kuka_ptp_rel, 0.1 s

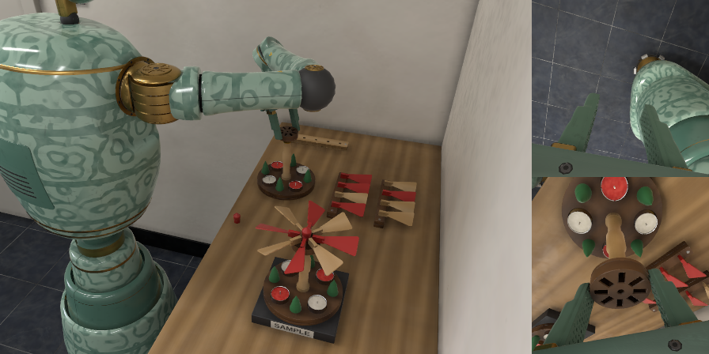R joints 96 55 -97 111 -145 127 -64, 432 -323 975, -8 -32 -94, 97 -25 0, 57. L joints 58 -24 122 141 111 114 -145, 125 379 799, 0 0 -100, 33 -95 0, 44. Torso joints 334. Base. Camera -535 -897 1631, 67 45 -59, 55 -83 0

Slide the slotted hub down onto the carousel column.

R: PTP_REL {A1 -0.37, A2 -0.11, A3 0.00, A4 -0.09, A5 -0.09, A6 -0.31, A7 0.27}
R: GRIP(48.0)
